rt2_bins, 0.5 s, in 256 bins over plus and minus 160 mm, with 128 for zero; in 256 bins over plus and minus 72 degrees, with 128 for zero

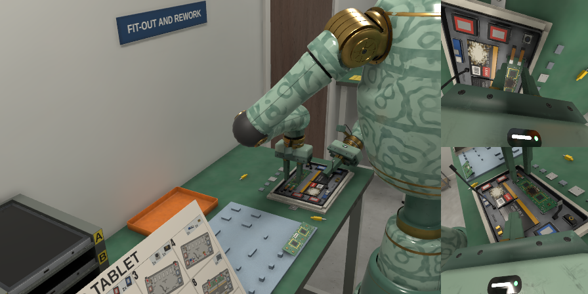R 330 104 33, -27 83 -49, 95 31 0, 0. L 321 236 45, 1 0 -100, 76 65 1, 31. Base. Camera -778 769 717, 88 -23 -41, -28 -96 -5

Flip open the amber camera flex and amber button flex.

0 128 128 128 128 128 128 255 128 128 119 128 128 128 184 128 128 128
